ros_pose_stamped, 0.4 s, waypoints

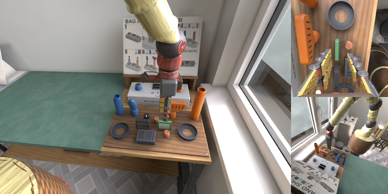R 553 -255 97, -2 0 -100, -93 -36 2, 37. Base. Camera 182 -359 517, 67 34 -66, 42 -91 -5
pose: {position: {x: 0.5528, y: -0.2546, z: 0.0968}, orientation: {x: 0.826, y: -0.564, z: -0.008, w: 0.005}}
gripper: {position: 0.0373}
base: {forward: 0.0000, left: 0.0000, turn_left: 0.000}

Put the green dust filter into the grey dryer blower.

pose: {position: {x: 0.5582, y: -0.2540, z: 0.0779}, orientation: {x: 0.808, y: -0.589, z: 0.000, w: 0.004}}
gripper: {position: 0.0315}
base: {forward: 0.0002, left: 0.0000, turn_left: 0.000}
